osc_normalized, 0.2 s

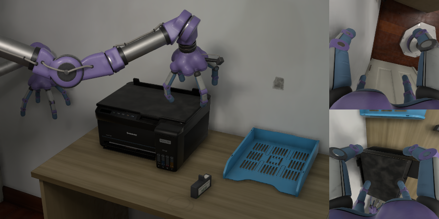R 758 -507 267, 26 19 -95, -96 19 -22, 152, tips 0 -89 179, 81 0 179, 0 82 179, -82 0 179. L 470 258 -11, 0 0 -100, 0 -100 0, 195, tips 0 110 179, 110 0 179, 0 -110 179, -110 0 179. Camera -202 -1816 919, 49 77 -41, 84 -54 -1

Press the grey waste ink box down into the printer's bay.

[-0.093, -0.247, -0.062, -0.030, 0.031, -0.049, -0.37, 0.000, 0.036, 0.000, -0.044, 0.000, 0.000, 0.000, -0.047, 0.000, 0.048, 0.000, 0.000, 0.000, 0.000, 0.000, 0.000, 0.000, 0.000, -1.00, 0.000, 0.000, 0.000, 0.000, 0.000, 0.000, 0.000, 0.000, 0.000, 0.000, 0.000, 0.000]
